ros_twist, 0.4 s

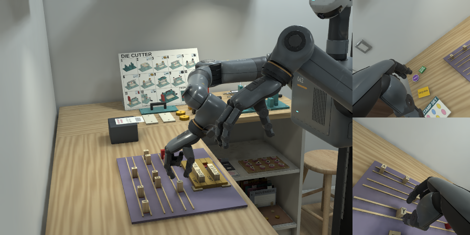R 576 19 888, 0 1 -100, 94 -34 0, 12, tips 16 26 124, 25 67 125, 6 44 75, -13 40 67. L 504 337 1111, 0 0 -100, -100 0 0, 96, tips 17 13 122, 29 -106 123, 6 -107 125, -18 -107 121. Camera 875 1169 1449, -24 -92 -31, -96 26 -4

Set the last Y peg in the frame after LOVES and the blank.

right_twist: {linear: {x: -0.001, y: 0.006, z: -0.049}, angular: {x: 0.00, y: -0.02, z: -0.02}}
right_gripper: {position: 0.003}
right_thumb: {thumb_x: 0.000, thumb_y: 0.015, thumb_z: 0.000}
right_index: {index_x: -0.002, index_y: -0.014, index_z: 0.000}
right_middle: {middle_x: 0.000, middle_y: 0.000, middle_z: 0.000}
right_ring: {ring_x: 0.000, ring_y: 0.000, ring_z: 0.000}
left_twist: {linear: {x: 0.000, y: 0.000, z: 0.000}, angular: {x: 0.00, y: 0.00, z: 0.00}}
left_gripper: {position: 0.096}
left_thumb: {thumb_x: 0.000, thumb_y: 0.000, thumb_z: 0.000}
left_index: {index_x: 0.000, index_y: 0.000, index_z: 0.000}
left_middle: {middle_x: 0.000, middle_y: 0.000, middle_z: 0.000}
left_ring: {ring_x: 0.000, ring_y: 0.000, ring_z: 0.000}
